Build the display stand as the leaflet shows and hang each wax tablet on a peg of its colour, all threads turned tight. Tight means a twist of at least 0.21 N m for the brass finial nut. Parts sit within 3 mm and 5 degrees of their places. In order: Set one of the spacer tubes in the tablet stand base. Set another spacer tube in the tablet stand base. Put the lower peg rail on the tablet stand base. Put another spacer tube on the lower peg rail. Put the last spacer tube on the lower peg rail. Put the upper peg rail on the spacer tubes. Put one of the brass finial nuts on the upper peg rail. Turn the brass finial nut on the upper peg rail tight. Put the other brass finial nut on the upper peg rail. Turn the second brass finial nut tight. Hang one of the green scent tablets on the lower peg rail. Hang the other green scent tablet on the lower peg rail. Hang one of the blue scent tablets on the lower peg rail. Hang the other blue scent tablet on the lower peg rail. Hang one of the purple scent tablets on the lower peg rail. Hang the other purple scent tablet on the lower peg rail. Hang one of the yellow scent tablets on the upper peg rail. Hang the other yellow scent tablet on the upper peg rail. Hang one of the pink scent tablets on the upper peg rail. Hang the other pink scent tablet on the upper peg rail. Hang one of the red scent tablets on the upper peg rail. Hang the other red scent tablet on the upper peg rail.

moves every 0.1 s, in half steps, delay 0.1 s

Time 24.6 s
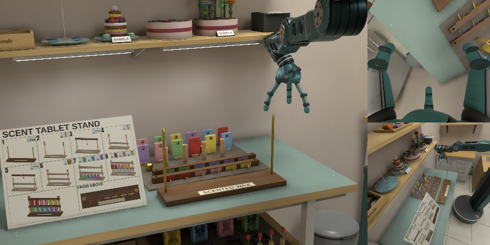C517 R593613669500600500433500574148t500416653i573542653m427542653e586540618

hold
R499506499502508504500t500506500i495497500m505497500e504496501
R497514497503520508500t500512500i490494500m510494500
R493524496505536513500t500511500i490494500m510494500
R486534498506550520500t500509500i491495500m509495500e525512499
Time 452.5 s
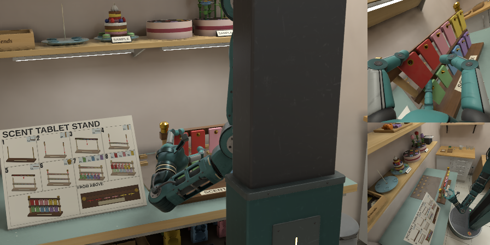C517 R499625592545500589542589479080t500445653i532518651m454526652e530598528

R492504515t500513499i496497499m515488498
R497502508t500517499i490494498m519485497
Rm519485496
Rt500515499i495497499m517486497
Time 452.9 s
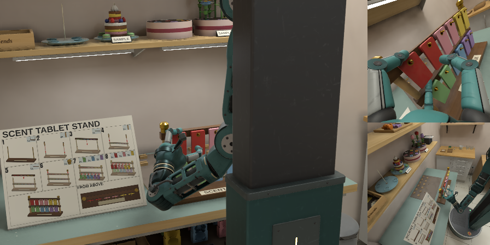C517 R498625594545500589542588479078t500445652i530517651m455526652e527597529

Rt500512500i503501501m514488498
Rt500508500i505503501m510491499
Rt500503500i501501500m504497500
Rt500500499i498499499m499500500
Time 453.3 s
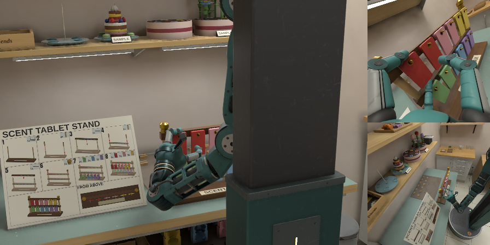C517 R498625594545500589542588479077t500445653i528516651m455526652e527598529

Rt500499500i498499499
Rt500499500i500500499m499501500
Rt500498500i502501500m498501500
Rt500496500i506503501m496502500
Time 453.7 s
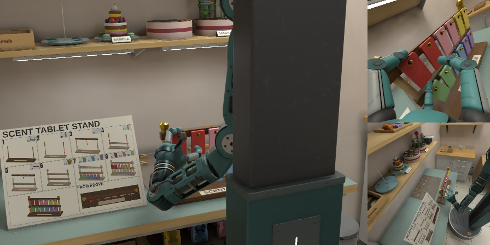C517 R498625594545500589542589479079t500442652i527515649m453527652e528598528

Rt500491500i516509502m491505500
Rt500494500i521512503
Rt500498500i519511502
Rt500503500i512507501
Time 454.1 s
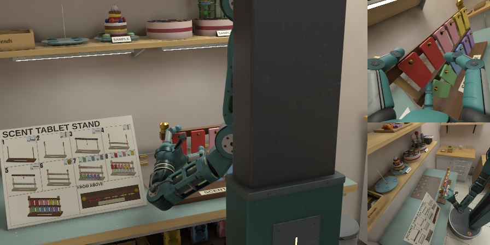C517 R498625594545500589542589479098t500435652i539523652m447531653e528598528

Rt500504500
R498500498t500504500
R491500482
R481500463
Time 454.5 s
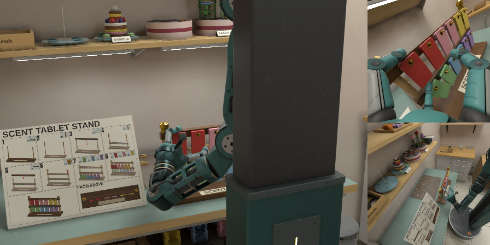C517 R497625593545500589542589479106t500439652i551529653m445532653e528598528

R476490448m500500499
R476476444m501499500
R487454455m503498500
R501434470m503498500
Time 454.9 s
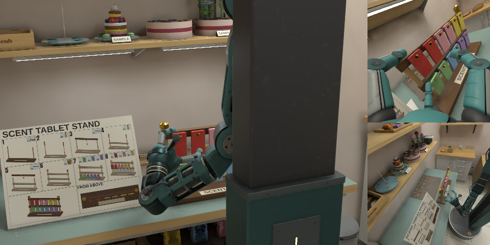C517 R492622582545500589542588479106t500440652i551530653m445532652e526597527

R507434481
R508448487
R503470492
R500488498
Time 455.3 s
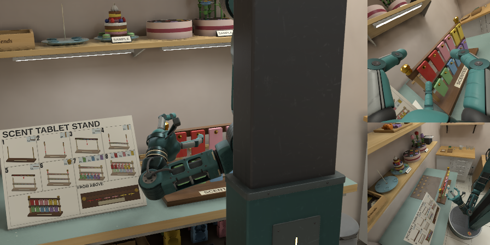C517 R494609578545501589541588478104t500440652i551530653m447530652e535598527

hold
R500500500
R500502500t500501500i498499500m503499500
R502510502500494510500t500507500i494496500m507496500
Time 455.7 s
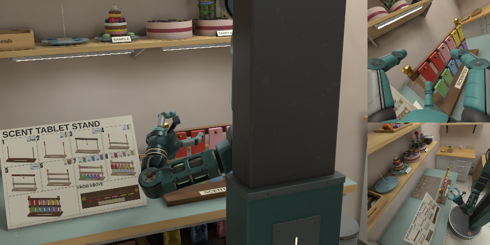C517 R494608578545500589542588479103t500440652i551530653m447530652e535598527

R503520505501488522500t500511500i490494500m511494500
R507536509500480538500t500510500i490494500m511494500
R508550513497472556500t500507500i490494500m511494500
R510560516494470568500t500508500i490494500m510494500
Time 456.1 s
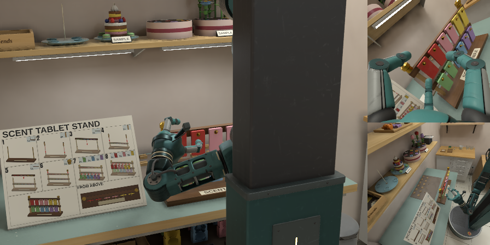C517 R494615580533509594523596483081t500451652i542524653m458524652e537598528

R510562516489470571500t500511500i489494500m510494500
R510562516487472573500t500512500i489494500m510494500
R510562512485474575500t500512500i489494500m510494500
R509562505485480575500t500512500i489494500m510494500
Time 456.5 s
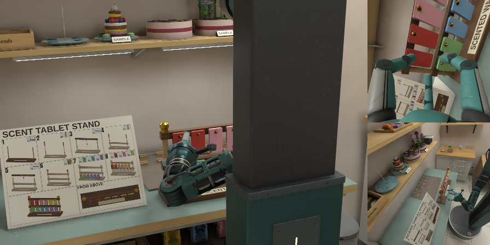C517 R496629583502526597475594475055t500463653i530517653m470518652e545597528

R508560501485484573500t500512500i489494500m510494500
R505556505485490569500t500512500i489494500m510494500
R502548510486494565500t500512500i495497499m509495500
R500532514490498551500t500505500i495497499m504498500
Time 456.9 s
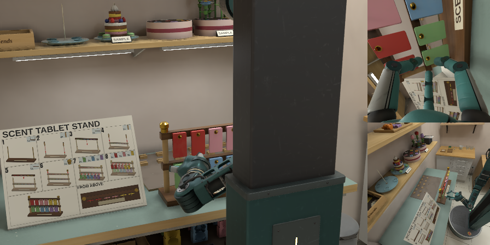C517 R497642584477530592435566462027t500478653i517510653m481511652e551596529

R498518514495500536500t500503500i498499500m502499500
R497508508497500518500t500503498i493496498m505497498
R498502502499500506500t500502500i499499500m501499500
Rt500503499i496498498m504498498
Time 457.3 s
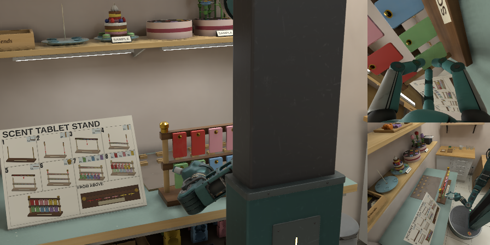C517 R496645587469527591422548459016t500483652i513507652m486508652e551596528

Rt500507498i492496496m508495496
R498500502t500500501i502501501m500500501
R497500510t500498501
R493500519
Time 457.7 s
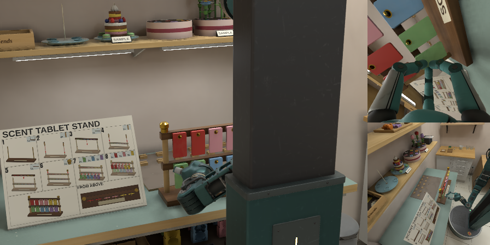C517 R496646587469527591422548460008t500487652i510506651m490506651e551596527

R491498521500502500500
R493498521
R493500519
R496500514
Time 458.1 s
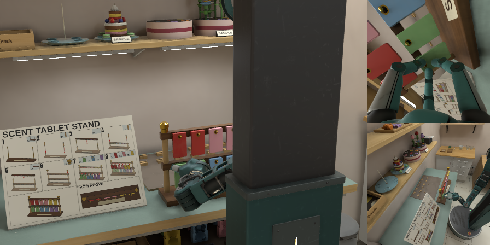C517 R494645592470527591422548460015t500484652i514508653m487508653e549596526

R497500508
R500500502
R503500494
R504500486
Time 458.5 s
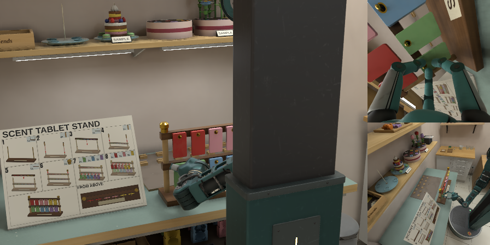C517 R494645593470527591422548460015t500484652i514508653m487508653e548596525

R508500477
R511500469
R511500467
R511500469
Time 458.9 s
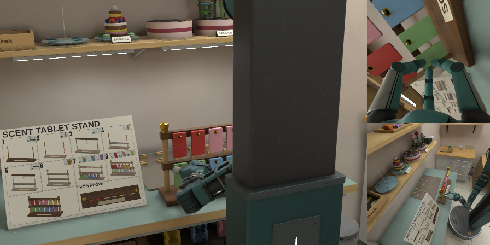C517 R496645587470527591422548460015t500484652i514508653m487508653e550596527

R507500481
hold
hold
hold
R500500498
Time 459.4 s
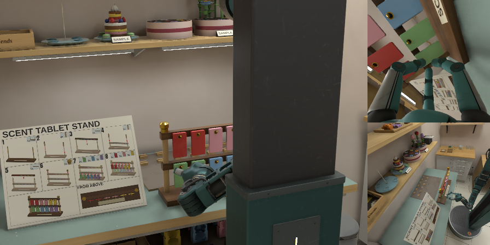C517 R497645584470527591422548460015t500484652i514508653m487508653e551596529

R501500494
R501500492t500497500i502501500m497502500
Rt500492500i507504500m492504500
Rt500487500i512507500m488507500
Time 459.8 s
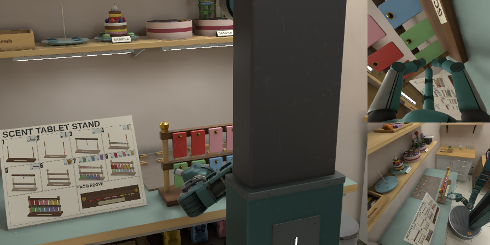C517 R497645583470527591422548460016t500483652i514508653m486508653e551596530

Rt500484500i515509500m485509500
Rt500487500i512507500m488507500
hold
hold
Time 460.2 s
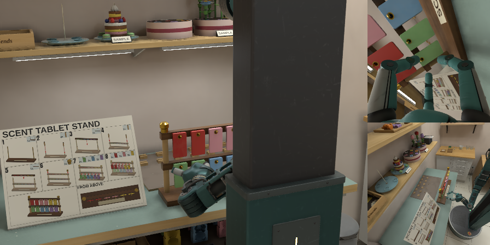C517 R497645583470527591422548460049t500467652i528516653m472516653e551596530

hold
hold
hold
B495500500
B483500500
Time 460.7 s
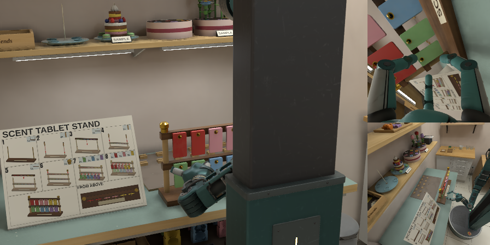C517 R497645583470527591422548460056t500464652i531518653m469518653e551596530

R503498496 B469500500
R503496490500500500500 B461500500
B463500500
B476500500
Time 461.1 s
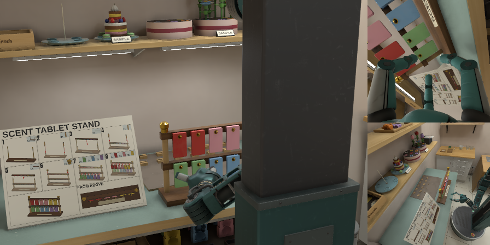C517 R501645570470528591422548460056t500464652i531518653m469518653e555596519

hold
hold
hold
hold
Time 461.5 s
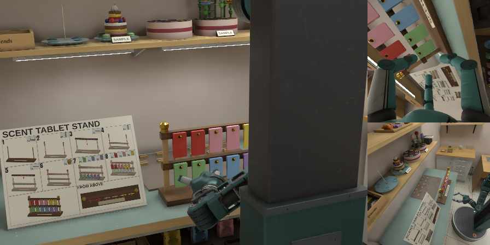C517 R503646566470528591422548460056t500464652i531518653m469518653e557596513

R503496492
hold
hold
hold
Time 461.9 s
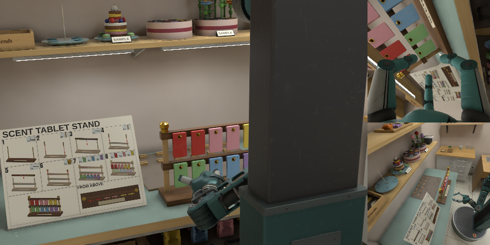C517 R503645565470528591422548460056t500464652i531518653m469518653e557596513

hold
hold
R502492502495508509500t500505500i496497500m505497500
R502484510487516522500t500511500i491495500m509495500
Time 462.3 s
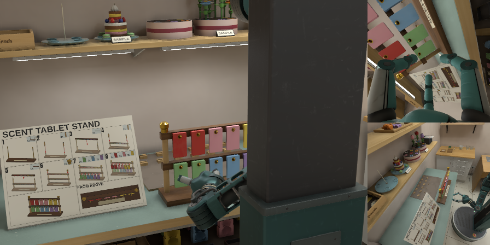C517 R503645566471528591422547460056t500464652i531518653m469518653e557596513

R503476523476528537500t500512500i490494500m511494500
R501468531470538550500t500512500i489494500m511494500
R503462535467544560500t500511500i489494500m510494500
R505460535466544564500t500503499i495497498m505497498
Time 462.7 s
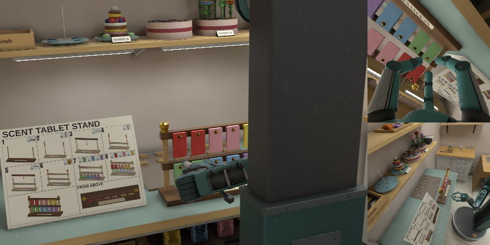C517 R504640572482538591404513475029t500478653i520512653m480511653e558595510

R507458533468544564500t500501500i498499500m502499500
R509458534470546566500t500501500i499499500m501499500
R511458534472544566500t500507498i493496497m507496497
R515460533473544569500t500501500i499499500m501499500
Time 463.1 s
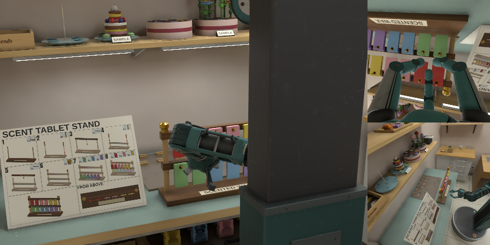C517 R506631579489553584408463511021t500481652i516509652m484509652e555596503

R520460531475542571500t500501499i498499499m502499499
R521460532479540572500t500504498i494497497m506497497
R517464533487534573500t500501500i499500500m501500500
R513472534494528568500t500504499i495497498m505497498
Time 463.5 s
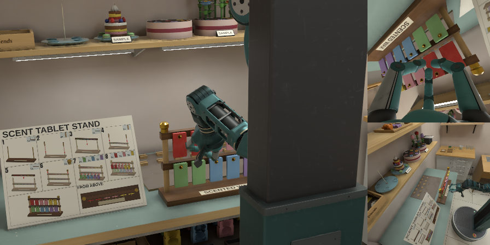C517 R509622586483560578448427544010t500486650i511506650m489506650e549596499

R507482531498520552500t500507497i491495495m509495495
R502490525501514536500t500498501i503502502m496502502
R498496512501506518500t500496503
R499500504
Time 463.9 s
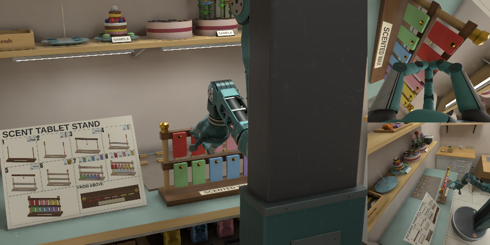C517 R510619592474553581483415550005t500488650i509505650m491505650e544596497

Rm497502502
hold
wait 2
R500502498
hold
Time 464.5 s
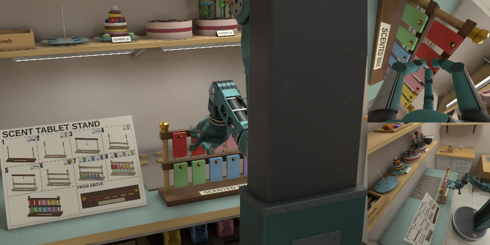C517 R510619592473553581483415550015t500484653i513508652m486508653e544596496

hold
hold
R494500511
R490500523
R490498525
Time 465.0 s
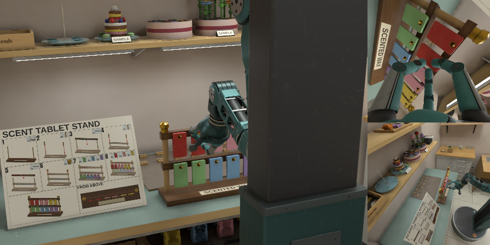C517 R510619593473553581483415550015t500484653i513508652m486508653e544596497

R493498519498500500500
R496500512
R500500502
R504500486
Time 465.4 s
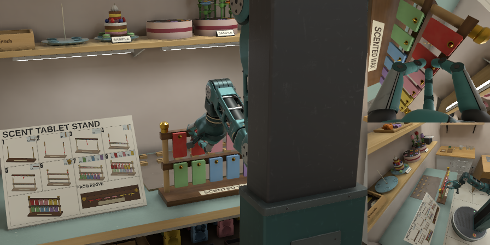C517 R508619597473553580483415551015t500484653i513508652m486508653e542597502

R510500471
R514498464
R512498461
R508500475
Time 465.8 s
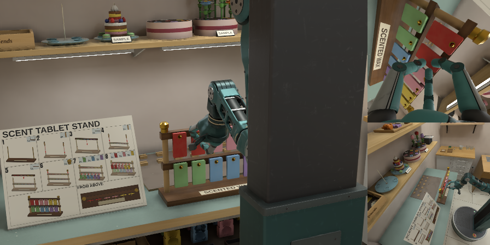C517 R510619592473553580483415551015t500484653i513508652m486508653e544596497

hold
hold
hold
hold
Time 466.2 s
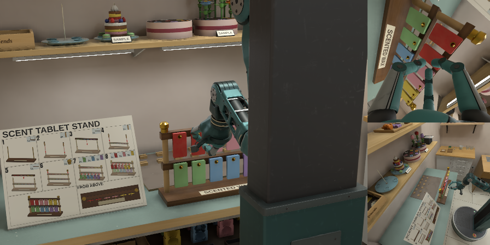C517 R511619589473553580483415551015t500484653i513508652m486508653e545596493

hold
R500500498
R501500494
R501500492t500498500i503501501m498501500
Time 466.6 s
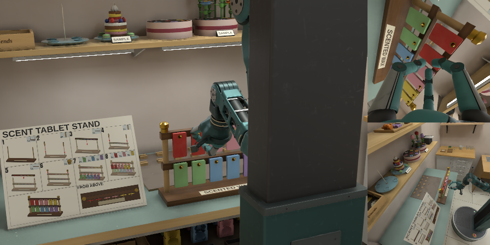C517 R511619589473553580483415551015t500484653i513508652m486508653e545596493

R503500494t500492500i507504501m493504500
Rt500487500i512507501m489507500
Rt500483500i515509500m485509500
Rt500486500i513507500m487507500
